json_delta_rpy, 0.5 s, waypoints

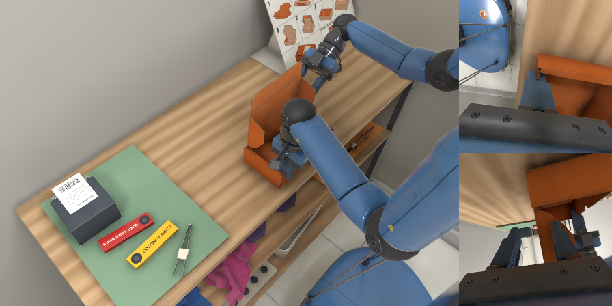R 541 -120 122, 2 81 -58, -100 2 0, 50. L 413 87 52, 1 -1 -100, 100 -2 1, 2. Base. Camera 95 630 890, 44 -45 -78, -72 -69 -1

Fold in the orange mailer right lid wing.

{"right": {"position": {"x": 7.1, "y": 34.5, "z": 2.7}, "rotation": {"roll": 0.4, "pitch": 0.4, "yaw": 0.5}, "grip": 0.11}, "left": {"position": {"x": -0.1, "y": 0.1, "z": -5.3}, "rotation": {"roll": 0.8, "pitch": 0.6, "yaw": -0.1}, "grip": 0.00}, "base": {"forward": 0.0, "left": 0.1, "turn_left": 0.0}}
